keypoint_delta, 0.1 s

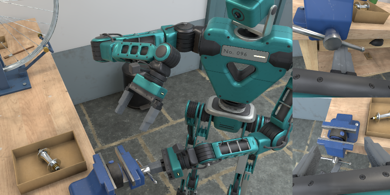R -46 597 629, -50 71 -50, -71 0 70, 94. L -12 823 611, -96 26 -13, -14 -1 99, 0. Camera 841, 0 64 77, 100 1 0

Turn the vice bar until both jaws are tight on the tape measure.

R500499503500500499500500499 L493443507500498510500498501
